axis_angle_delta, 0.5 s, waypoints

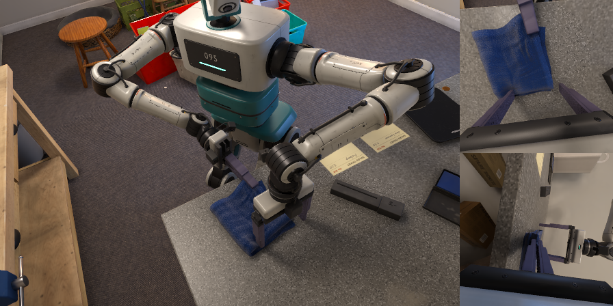R 351 262 35, 27 94 -22, 10 20 97, 4. L 419 390 25, 2 -1 -100, -92 40 -2, 119. Camera 743 556 741, -48 -44 -75, -57 81 -11

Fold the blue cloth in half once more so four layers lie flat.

right position: -0.1 -0.7 0.4; rotation: -0.39 -0.89 0.25 0.4; gripper: 1.6
left position: 0.0 0.0 -0.1; rotation: 0.49 0.87 0.00 0.2; gripper: 11.9
